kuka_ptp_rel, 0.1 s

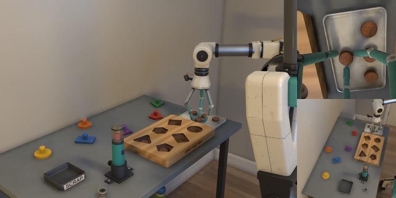R joints 83 77 -80 104 -94 87 -24, 477 -383 799, 0 0 -100, -63 -78 0, 39, tips 0 -26 200, 23 13 199, -23 13 200. Torso joints 250. Base. Camera -184 850 1425, 57 -74 -36, -80 -61 0

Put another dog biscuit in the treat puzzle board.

GRIP(35.7)
SET_thumb({thumb_x 0.0, thumb_y 3.4, thumb_z 0.1})
SET_index({index_x -2.6, index_y -1.7, index_z -0.2})
SET_middle({middle_x 2.8, middle_y -2.0, middle_z 0.0})
